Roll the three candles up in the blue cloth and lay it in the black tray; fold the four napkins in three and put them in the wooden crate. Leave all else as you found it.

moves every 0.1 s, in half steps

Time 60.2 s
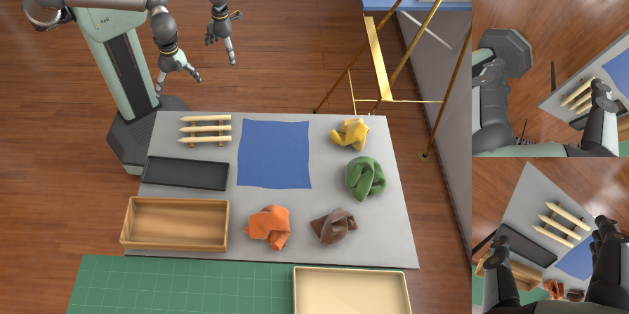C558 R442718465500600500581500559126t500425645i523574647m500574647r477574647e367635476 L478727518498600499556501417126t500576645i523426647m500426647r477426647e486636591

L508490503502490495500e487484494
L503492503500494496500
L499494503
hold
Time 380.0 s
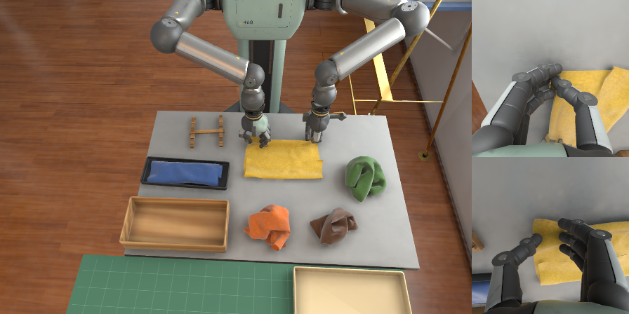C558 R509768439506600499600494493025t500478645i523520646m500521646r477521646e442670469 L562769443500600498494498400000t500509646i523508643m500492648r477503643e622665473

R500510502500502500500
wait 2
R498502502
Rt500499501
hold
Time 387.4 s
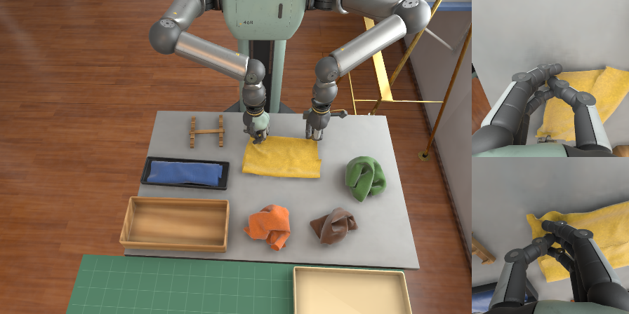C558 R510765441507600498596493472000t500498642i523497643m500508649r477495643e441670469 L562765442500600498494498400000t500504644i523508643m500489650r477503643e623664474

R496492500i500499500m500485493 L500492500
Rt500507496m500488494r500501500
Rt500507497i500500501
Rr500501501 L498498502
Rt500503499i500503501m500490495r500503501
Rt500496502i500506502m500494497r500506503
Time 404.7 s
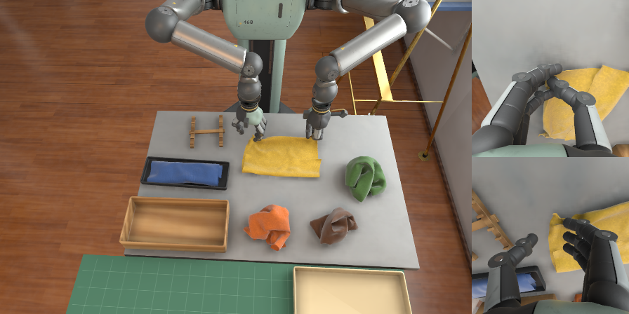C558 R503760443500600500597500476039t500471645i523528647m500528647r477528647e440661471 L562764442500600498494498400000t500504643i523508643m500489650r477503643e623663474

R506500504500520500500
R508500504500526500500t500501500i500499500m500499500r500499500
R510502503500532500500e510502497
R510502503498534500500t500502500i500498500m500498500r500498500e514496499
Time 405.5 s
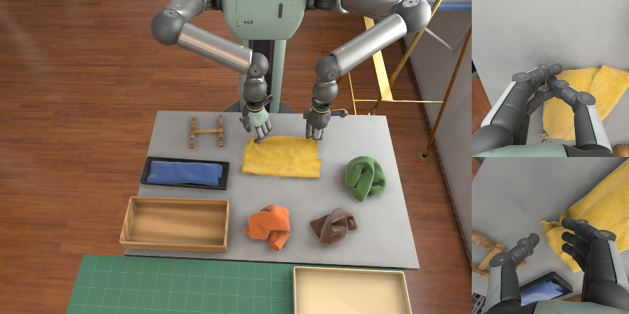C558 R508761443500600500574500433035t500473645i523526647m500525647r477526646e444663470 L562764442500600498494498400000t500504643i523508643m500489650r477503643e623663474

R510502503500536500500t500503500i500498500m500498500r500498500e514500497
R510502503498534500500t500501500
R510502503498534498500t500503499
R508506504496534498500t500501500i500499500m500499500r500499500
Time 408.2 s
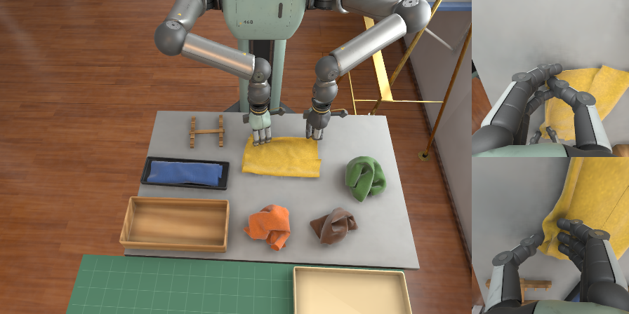C558 R512769444502600493526492404021t500479644i523518646m500518647r477519646e445671468 L562764442500600498494498400000t500504643i523508643m500489650r477503643e623663474

Rt500503501i500495500m500495500r500496500
R498502502502500500500t500503501i500495500m500495500r500496500
R498502502t500504500i500495500m500495500r500496500
R498502500502500502500t500505500i500495500m500495500r500496500
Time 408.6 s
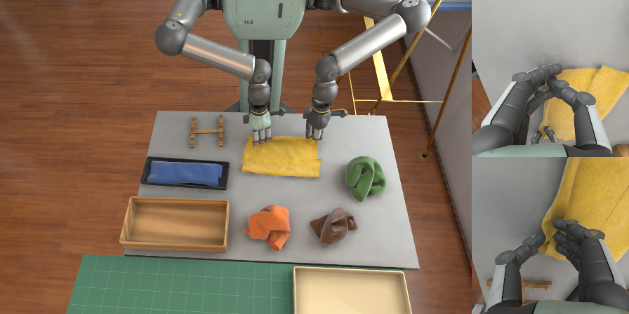C558 R512769444502600495526494404012t500482645i523512647m500512647r477514646e445671468 L562764442500600498494498400000t500504643i523508643m500489650r477503643e623663474

Rt500505500i500495500m500495500r500495500
Rt500504500i500495500m500495500r500495500
R498504502500500500500t500504500i500495500m500495500r500495500
Rt500504500i500495500m500494500r500495500
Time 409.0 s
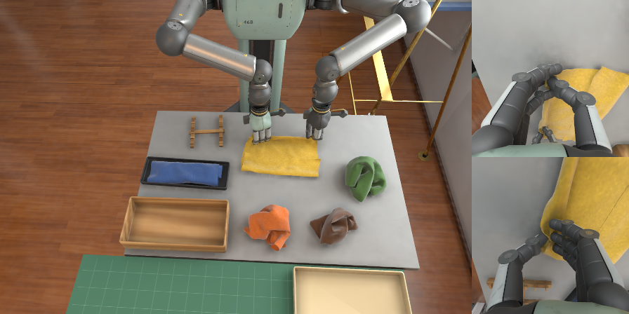C558 R512769444501600496526495404003t500487645i523506647m500507647r477509647e446671468 L562764442500600498494498400000t500504643i523508643m500489650r477503643e623663474

Rt500504500i500495500m500494500r500495500
Rt500505500i500495500m500494499r500495500
R498504502m500498499r500495500
R498504502t500504498i500498499m500495498r500499499
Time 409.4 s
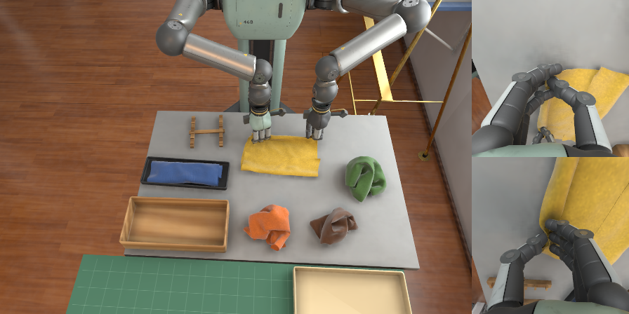C558 R512769444501600496526496404000t500488646i523501647m500506648r477503647e446671468 L562764442500600498494498400000t500504643i523508643m500489650r477503643e623663474

Rt500511496i500496498m500491497r500496498
Rt500516493i500493497m500487495r500494497
Rt500518492i500493497r500493497
hold
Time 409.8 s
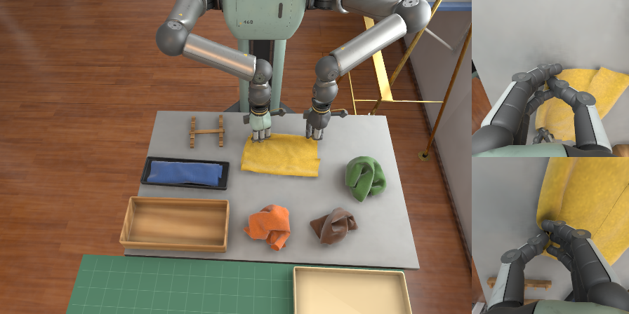C558 R512769444501600496526495404000t500489645i523495644m500506648r477498644e446671468 L562764442500600498494498400000t500504643i523508643m500489650r477503643e623663474

hold
Rm500486494
hold
Rt500516492m500485494
R498502500 L498496500
R498498500 L498494498
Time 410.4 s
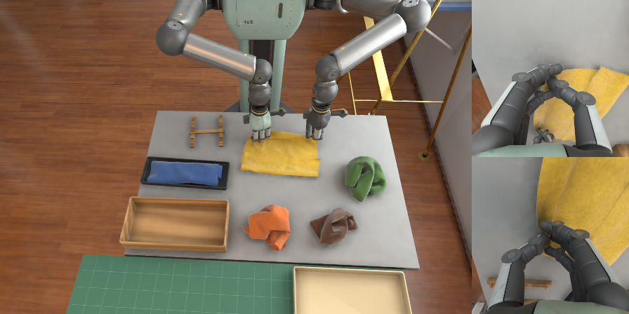C558 R512769444501600495526495404000t500490645i523494643m500507649r477495643e446671468 L562764442500600498494498400000t500504643i523508643m500489650r477503643e622663474

R498492500 L498490496
R498482500502502500500 L500486494502498500500
R496474498 L500482492
R496472498500502502500e506478504 L497482488
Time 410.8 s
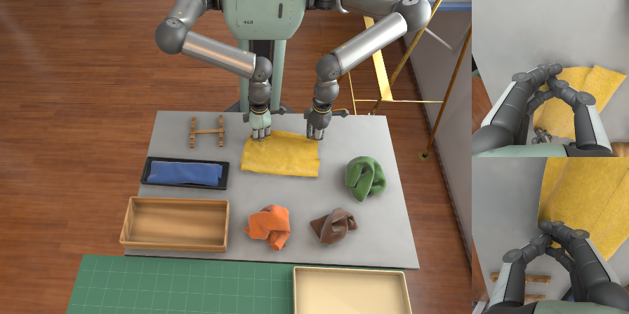C558 R512765443501600496525496403000t500493644i523494643m500508649r477495643e446670468 L562761440500600499495499400000t500504643i523508643m500489650r477503643e622662474

R496472496e510470505 L495482488
R498472492502500502500e510472505 L497482486
R497474488e508476506 L499484484502500498500
R495478484502502500500e508484504 L499484482
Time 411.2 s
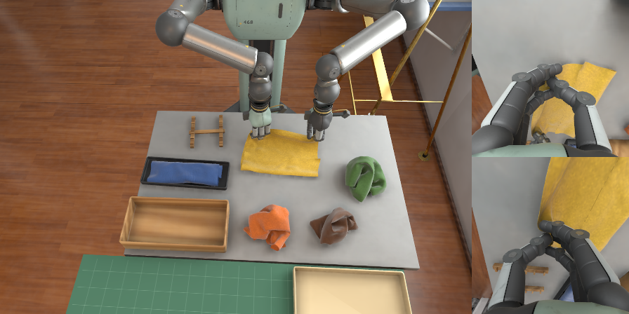C558 R511759441500600497525498403000t500494643i523494643m500508649r477495643e448663469 L562758436501600500495500400000t500503643i523508643m500489650r477503643e620660474

R495480480502504500500e506490502 L497484482
R495480480 L497486482498500500500
R495480480502502500500 L497486482
R495480482 L497486482
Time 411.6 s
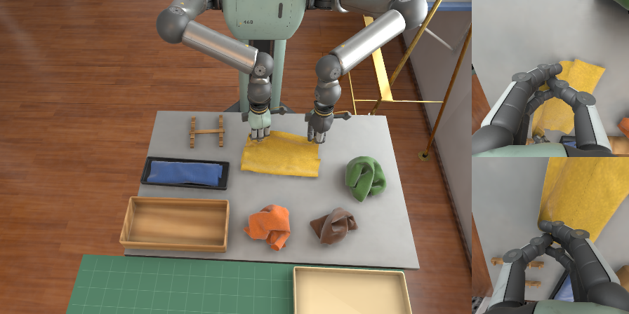C558 R511755436500600499523499403000t500494643i523494643m500508649r477495643e449661470 L561755432500600500495500400000t500503643i523508643m500489650r477503643e618659473

R495482486502502500500 L497488486
R497488490 L497492490
R498492494 L500494496
L500496500e492494498
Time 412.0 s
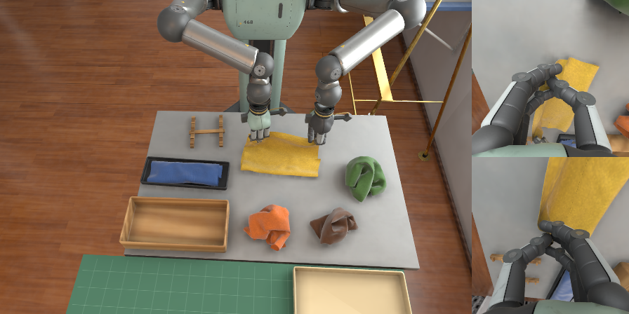C558 R510753434500600500522500402000t500494643i523494643m500508649r477495643e450660470 L561754430501600500495500400000t500503643i523508643m500489650r477503643e617658473

hold
hold
hold
R498500496500502500500e506496502 L498500496
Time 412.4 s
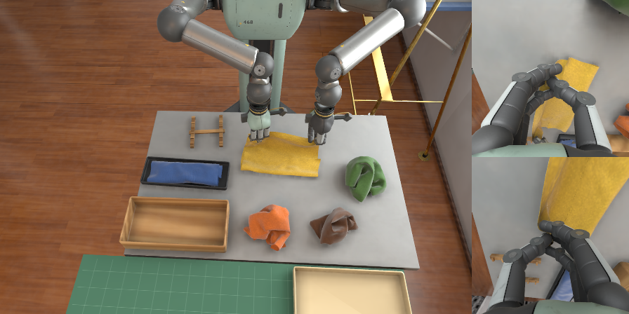C558 R510753434500600500522500402000t500494643i523494643m500508649r477495643e450660470 L561754430501600500495500400000t500503643i523508643m500489650r477503643e616657473

R497500490502502500500e512492501 L499500488502500502500
R497498482502502500500e516492501 L499500482
R495498476502504498500e518496499 L499502478502500502500
R494500472504506498500e520504497 L499504476504500502500
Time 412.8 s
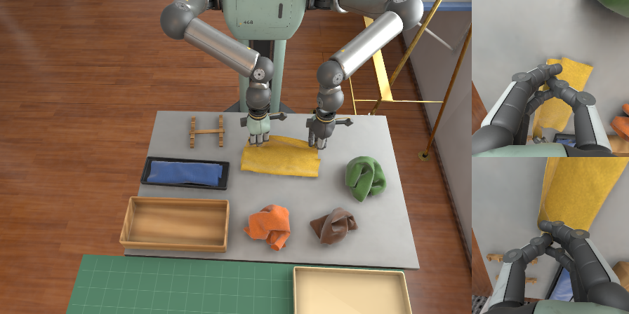C558 R509753429500600502519502402000t500494643i523494643m500508649r477495643e452658470 L561755425499600502495502400000t500503643i523508643m500489650r477503643e614658471

R494500470504506500500e524508495 L498502472504500502500
R494502470502504500500 L498502470502500504500
R492504470502504500500 L498504472502500504500
R494506472502506500500 L498506474502500502500
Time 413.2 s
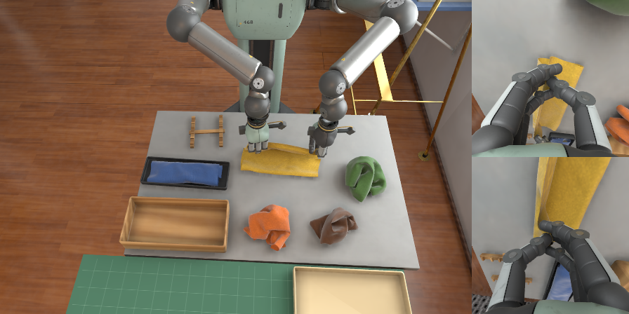C558 R508754422501600505516505401000t500494643i523494643m500508649r477495643e456660469 L561756419497600505495505400000t500503643i523508643m500489650r477503643e610660469

R494508472502506500500 L496508474502500500500
R492512474502506500500 L496512474502500502500
R492516474500506500500 L499514476502500502500
R494516474500506500500 L499516478502500500500
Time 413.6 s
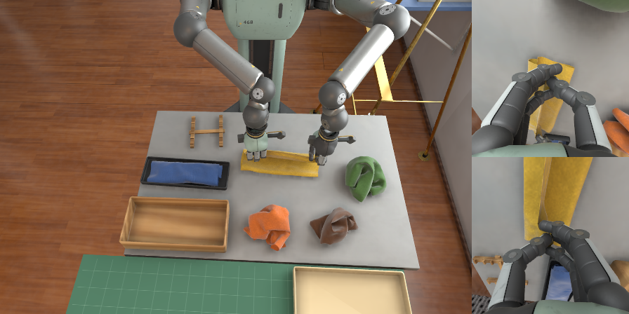C558 R507757416501600506511506401000t500494643i523494643m500508649r477495643e461663468 L560759413496600507495507400000t500503643i523508643m500489650r477503643e605662466

R495518476500506500500 L499516478502500500500
R495520478502506500500 L499518480
R495520480502504500500 L499518482502500500500
R497520484502504500500 L499518484502500500500
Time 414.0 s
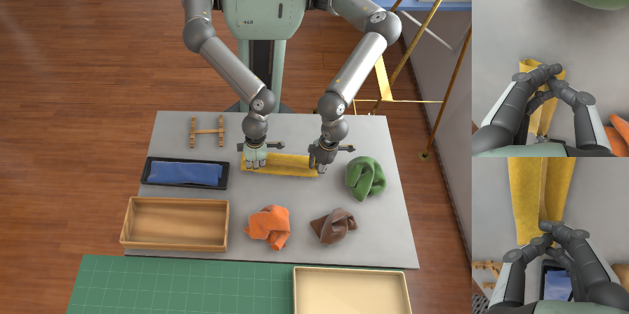C558 R507762411501600508507508401000t500494643i523494643m500508649r477495643e467669467 L560763408495599509495509401000t500503643i523508643m500489650r477503643e600666464

R497520488500504500500 L497518488502500500500
R498516492500504500500 L497514490
R496510496 L498508494
R496504500
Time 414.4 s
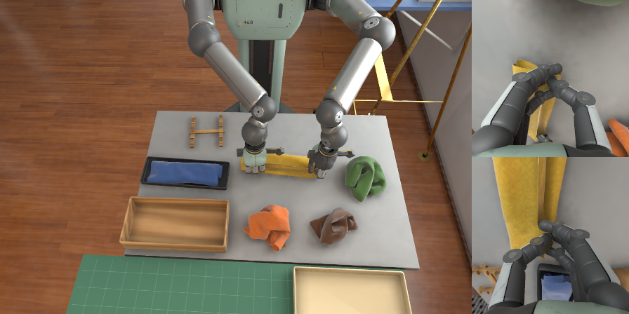C558 R506766408501600508505508400000t500494643i523494643m500508649r477495643e470672467 L560767406495599510495510401000t500503643i523508643m500489650r477503643e596669462

L500500502500500500500
hold
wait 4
R496500504
hold
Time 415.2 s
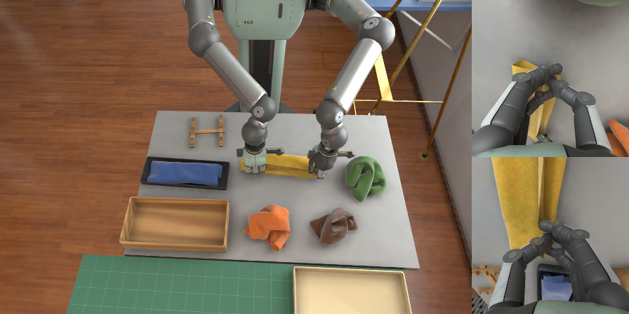C558 R506766408501600508505508400000t500494643i523494643m500508649r477495643e470673467 L560767406495599510495510401000t500503643i523508643m500489650r477503643e596669462

hold
hold
R498498502t500510495i500500499m500485494r500501501 Lt500490495i500499501m500516493r500499501
Rt500506498i500505501m500490495r500505502 L500498502t500495498i500494502m500512495r500496502
R498498500500500502500t500497501i500513503m500499497r500512503 L500498500498500498500t500505501i500486503m500504496r500490503
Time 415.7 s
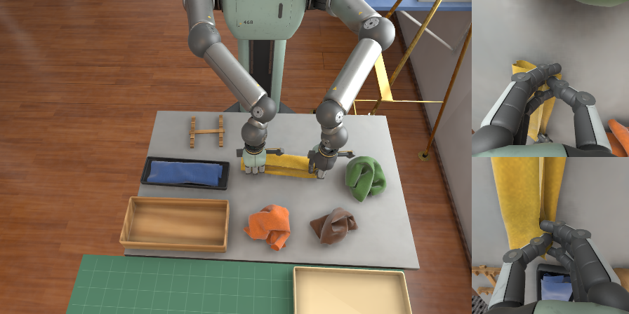C558 R506766408501600508505508400000t500494643i523497644m500509649r477498644e470673467 L560767405495599510495510401000t500503643i523505644m500489650r477502644e596669462

R498498500498500502500t500498501i500511503m500498497r500510503 Lt500504502i500488503m500506497r500492503
R498500500t500494502i500513503m500500497r500510502 L498498500496502498500t500508502i500489502m500503496r500491502
R496500498498500500500i500506501m500499498r500504501 L498498498i500495501m500504497r500496501
R498500498498500500500t500493501i500506500m500503498r500506500 L498498498496500500500t500508501i500494501m500500498r500494501
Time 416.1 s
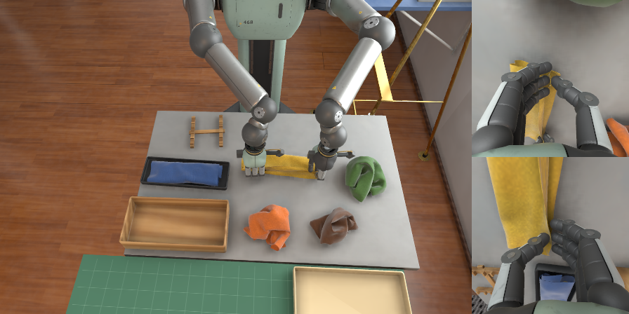C558 R506766407500600507505507400002t500489645i523509647m500509646r477508647e471673467 L560767404496600508494508400001t500510645i523493647m500492646r477493646e596668462

R500498498t500498500i500501500m500501500r500502500 L500500498496500498500t500504500i500498500m500500498r500498500
R500498500498500500500t500496500i500504500m500504501r500505500 Lt500504500i500495500m500496500r500495501
R498498502t500494500i500506500m500507501r500507500 L498498502498500500500t500505499i500493500m500492501r500493500
R496498502498500500500t500492500i500508500m500508500r500508500 L498498502t500507499i500491500m500490501r500491500
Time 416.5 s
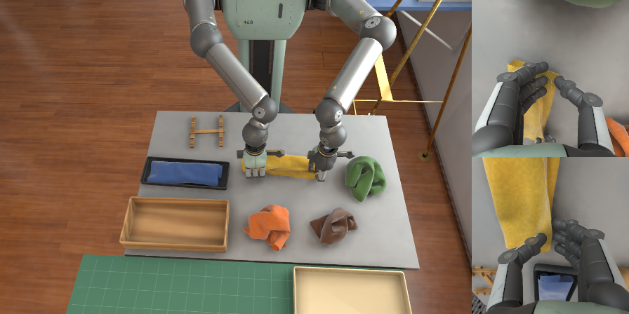C558 R506766406500600506505506400013t500484645i523514647m500514647r477514646e472673467 L560767404497600506494506400011t500516645i523487647m500487646r477487647e597668462

Rt500494500r500506500 Lt500506500r500493500
hold
hold
hold
L498498502
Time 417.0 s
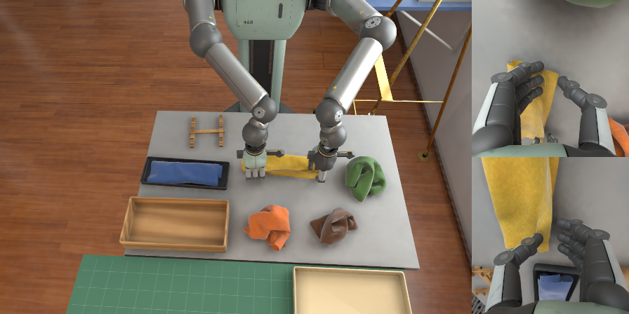C558 R506766406500600506505506400022t500479645i523519647m500519646r477519646e471673467 L560767404497600506494506400021t500520645i523481647m500481646r477481647e597668462

R498500500498500500500 L498498498498500498500
R496500494496500500500 L498498492496500496500
R495500488494500498500 L497500484494500496500
R493500484494500498500 L499500480494500496500
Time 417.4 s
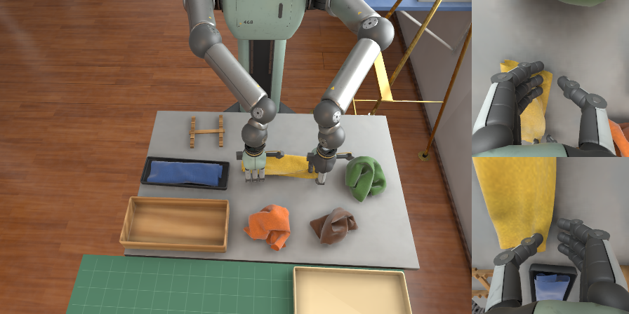C558 R505766404500600503505503400022t500479645i523519647m500519646r477519647e471673467 L560767401499600503494503400022t500520645i523481647m500481646r477481647e595669462

R493500480494500500500 L499498476494500496500
R495496478 L500494474
R495490482496496500500 L503490478496500498500
R493484490496492500500 L503484486496500500500
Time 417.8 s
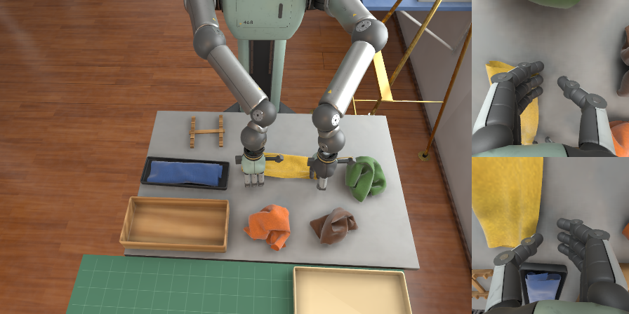C558 R505765399500600500507500400022t500479645i523519647m500519646r477519647e474675467 L560767395500600500494500400022t500520645i523481647m500481646r477481647e591669461

R490476503494484500500 L506474498494500502500
R491470511492478500500e470460504 L508468506492500504500
R493468514492476502500e468456508 L509468512492502506500
R493468516492476502500e472468506 L509470512492502506500
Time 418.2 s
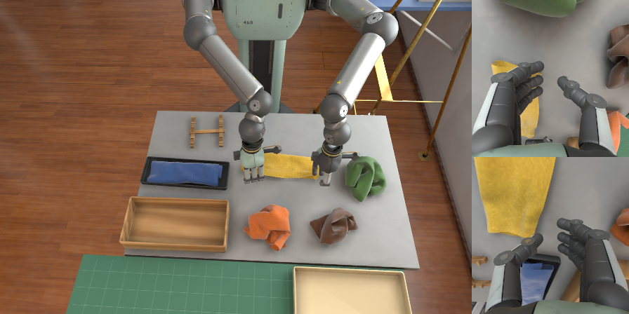C558 R503759400499600494522495403022t500479645i523519647m500519646r477519647e468667468 L562760396496600495494494400022t500520645i523481647m500481646r477481647e598666463

R493468512492476502500e472474506 L507470510492500506500
R491470513492476502500e474472508 L506470508492500504500
R493472512494478500500e478474507 L506470508492500504500
R493474512494482500500 L507472510494500504500
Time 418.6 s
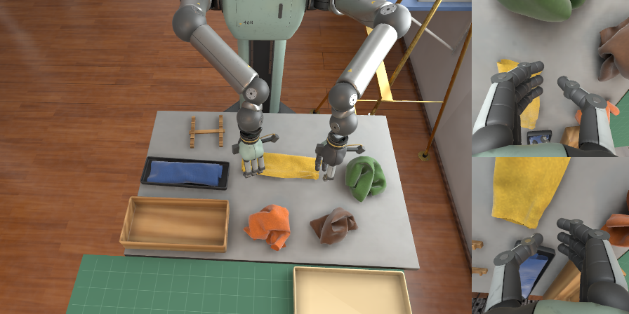C558 R502753402499599489539490408022t500479645i523519647m500519646r477519647e461660469 L564754397492599489494488401022t500520645i523481647m500481646r477481647e606662467

R494478508494486500500 L504478508496500504500
R496486506496490500500 L502488506496500502500
R496492504498494500500 L500492504
hold
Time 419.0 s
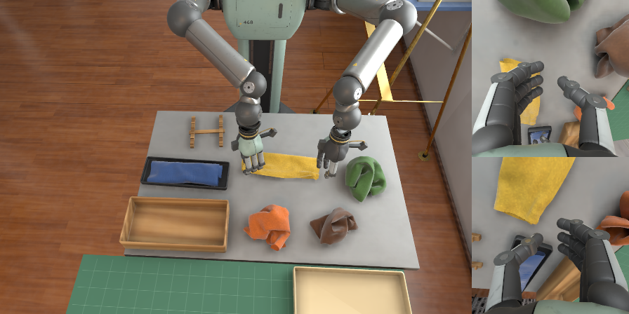C558 R501751403500599486545487411022t500479645i523519647m500519646r477519647e457656471 L565752397491599487494486401022t500520645i523481647m500481646r477481647e610661469

L498498502
hold
Rt500499500i500501500m500502500r500502500 L500498502t500501500i500499500m500499500r500499500
R506500506502504500500 L506492504500498500500
R512500507502508500500i500501500 L516484507500496500500t500502500i500498500m500499500r500498500
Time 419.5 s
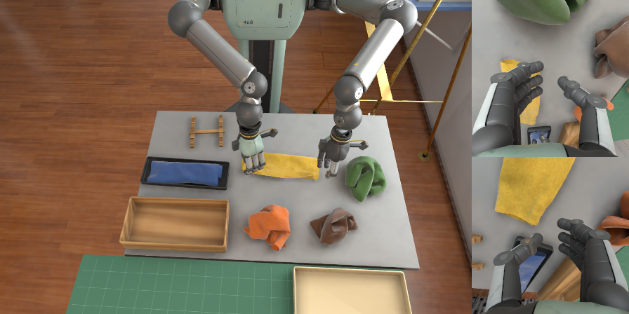C558 R502751403500599487544488411024t500479645i523519647m500520646r477520647e458657471 L565751397491599487495486401023t500521645i523481647m500481646r477481647e610660469

R521502513502514500500t500497500i500503500m500503500r500503500 L527476508500494502500t500502500i500498500m500498500r500498500
R529502516504518498500t500499500i500502500m500501500r500501500 L537470510502492502500m500499500
R535502518504522498500t500496500i500504500m500504500r500504500 L543466511502490502500t500504500i500496500m500496500r500496500
R537502518504524498500t500499500i500501500m500501500r500501500 L545462511500488502500t500501500i500499500m500499500r500499500e523482519
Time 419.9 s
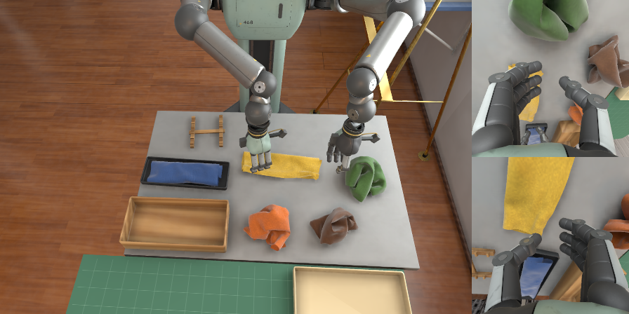C558 R509752406499599489529490405029t500476645i523522647m500523646r477523647e462659470 L574745399490599487502487401028t500524645i523478647m500478646r477478647e616658472

R537504520504524498500t500496500i500504500m500504500r500504500 L547462513500488502500t500504500i500496500m500496500r500496500
R537504520504524498500t500499500i500501500m500501500r500501500 L547462513502490502500t500501500i500499500m500499500r500499500
R537506518504524498500t500496500i500504500m500504500r500504500 L547464513502490500500t500505500i500496500m500496500r500496500
R539508518504524498500t500493500i500506500m500506500r500506500 L549466513502488500500i500496500m500496500r500496500
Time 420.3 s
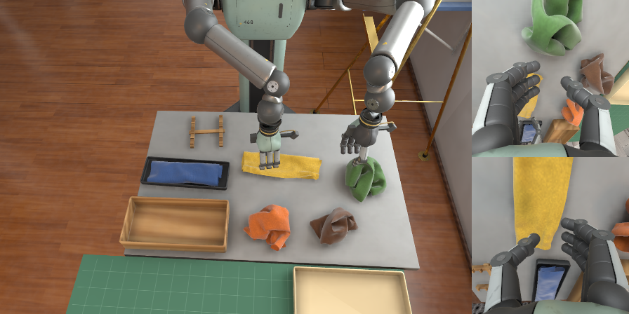C558 R518753410499600493511493401035t500474645i523525647m500526647r477526647e469662469 L585737401491599487510488401034t500527645i523475647m500475646r477475647e622654478

R539518518504524498500i500506500m500506500r500506500 L551470515504484498500
R539524518504522498500 L553476517506482494500
R539528518502522498500 L553478517506480492500
R539528516502520500500e542526503 L549480517506480492500
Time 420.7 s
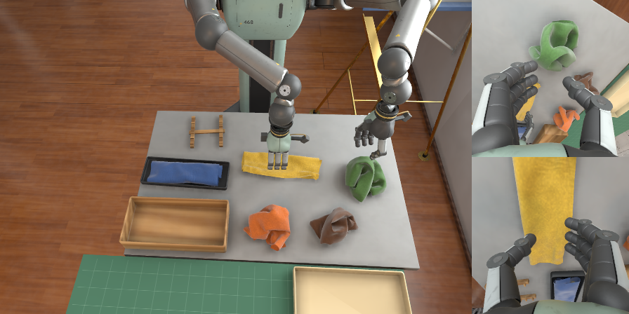C558 R527759413499600496494496400045t500468645i523530647m500531647r477531647e476667469 L597732404496599490523491403039t500529645i523472647m500472646r477472647e626652481

R529532512502516500500e538524504 L537482514506486494500
R517534509500510500500e526526500 L523488509504492496500
R506532506500504498500e514526497 L508494506
R500524502e508520498 L500498504500498498500
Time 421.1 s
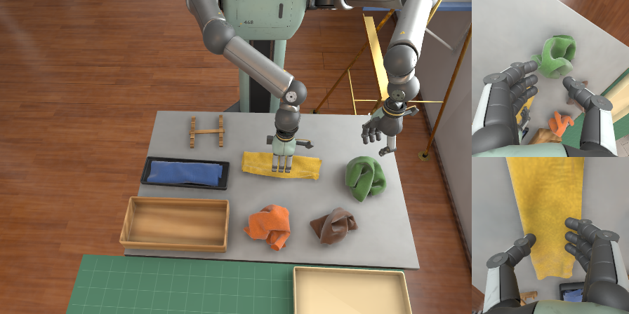C558 R531766414499600497488497401045t500468645i523530647m500531647r477531647e481672469 L601730406499600492528492404039t500529645i523472647m500472646r477472647e626651482

R496512502e506516498
L498498502
hold
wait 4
R498496502
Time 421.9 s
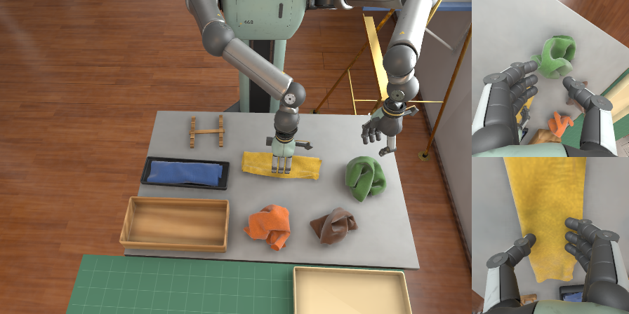C558 R530767414499600497488496401045t500468645i523530647m500531647r477531647e480673468 L601730406499600492529492405039t500529645i523472647m500472646r477472647e626651482

hold
R498498502
hold
hold
R498500502
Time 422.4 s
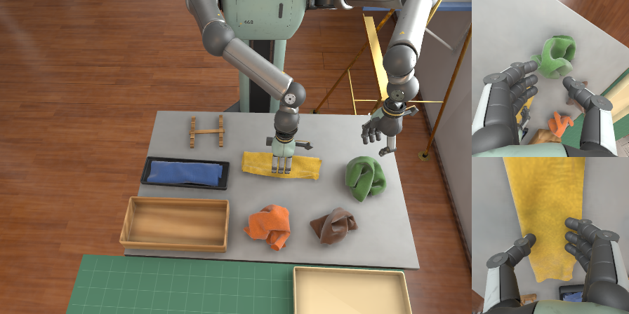C558 R530767414499600497488496401045t500468645i523530647m500531647r477531647e481673468 L601730406499600492529492405039t500529645i523472647m500472646r477472647e626651482

R498502502
R498504504
R498506504
R498506502
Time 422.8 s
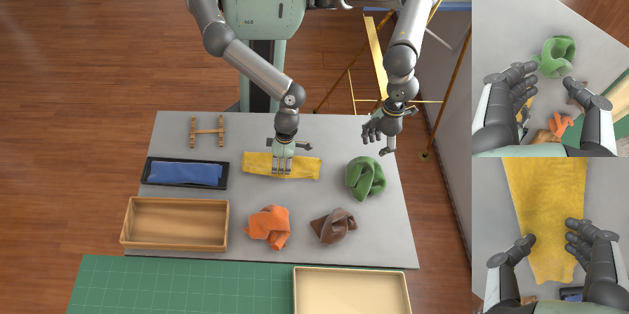C558 R530769414499600497488497401045t500468645i523530647m500531647r477531647e481674468 L601730406499600492529492405039t500529645i523472647m500472646r477472647e626651482

R498504502
R498502502
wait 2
Rt500504500i500496500m500496500r500496500
R498504502t500506500i500494500m500495500r500495500
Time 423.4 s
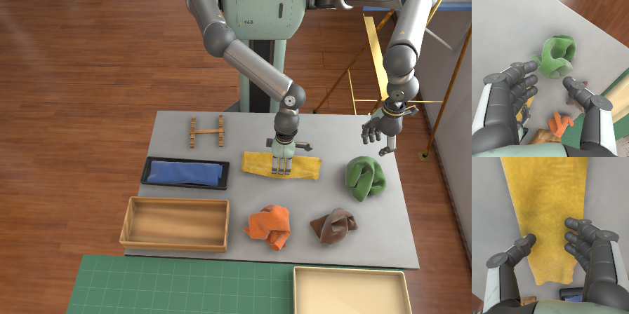C558 R531769414499600497488497401043t500469645i523529647m500529647r477529647e481674468 L601730406499600492529492405039t500529645i523472647m500472646r477472647e626651482

R498504502498500500500m500495500r500495500
Rt500506500i500494500m500495500r500495500
R496506502t500506500i500494500m500495500r500495500
Rt500506500i500494500m500495500r500495500
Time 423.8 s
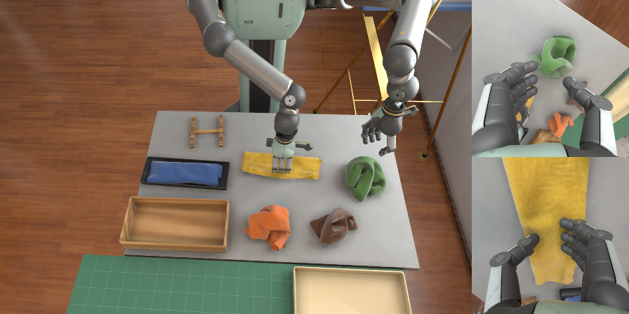C558 R531769414499600497488497401031t500474645i523522647m500523647r477523647e481674468 L601730406499600492529492405039t500529645i523472647m500472646r477472647e625651482

R496504502496500500500t500505500i500494500m500495500r500495500
Rt500505500i500494500m500495500r500495500
Rt500505500i500494500m500495500r500495500
Rt500505500i500494500m500495500r500495500
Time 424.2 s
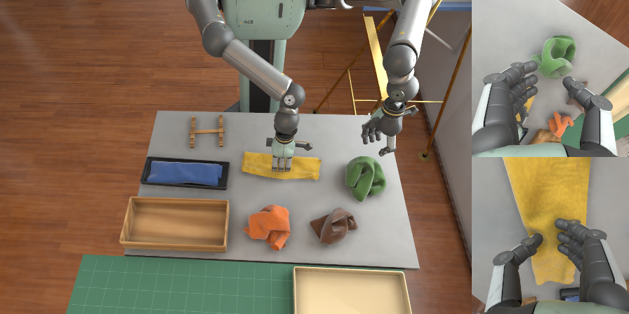C558 R530769414499600496488496401020t500480645i523515647m500517647r477517647e480674468 L601730406499600492529492405039t500529645i523472647m500472646r477472647e625651481

R498504500496500502500t500504500i500494499m500495500r500495500
Rt500504500i500494499m500495500r500495500
R498504502498500500500t500504501i500494500m500495500r500495500
Ri500495500m500495500r500495500
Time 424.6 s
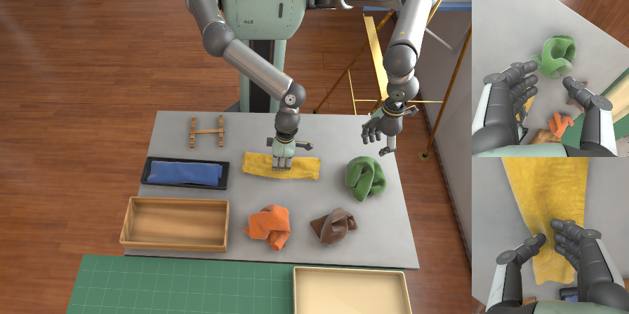C558 R531769414499600495488494401010t500485644i523508647m500512647r477512647e481674468 L601730406499600492529492405039t500529645i523472647m500472646r477472647e625651482

R496506502498500500500t500503501i500495500m500495500r500495500
Rt500504501i500494500m500494500r500494500
R496504500498500500500t500504501i500495500m500494500r500494500
Rt500505500i500495499m500493499r500494499
